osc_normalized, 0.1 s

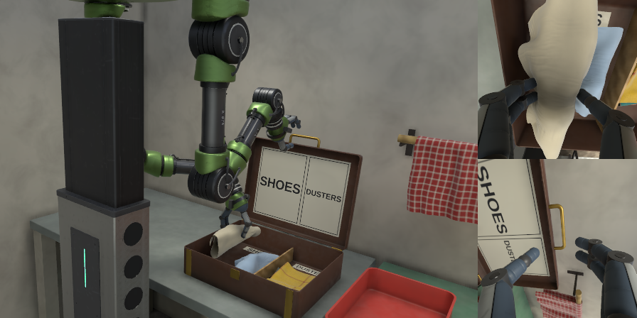R 533 -217 1283, 95 0 -31, 31 -1 95, 55, tips 0 -37 145, 12 35 147, -12 35 147. L 408 -74 912, 0 1 -100, 0 -100 -1, 58, tips 0 38 145, 12 -38 147, -12 -36 146. Base. Camera -779 -905 1532, 80 56 -23, 58 -81 5

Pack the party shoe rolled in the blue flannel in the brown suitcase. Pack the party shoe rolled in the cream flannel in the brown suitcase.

[0.000, 0.000, 0.000, 0.000, 0.000, 0.000, 0.12, 0.000, 0.000, 0.000, 0.000, 0.000, 0.000, 0.000, 0.000, 0.000, 0.002, -0.002, -0.030, 0.000, 0.000, 0.000, 0.31, 0.000, 0.000, 0.000, 0.000, 0.000, 0.000, 0.000, 0.000, 0.000, 0.000, 0.000, 0.000]
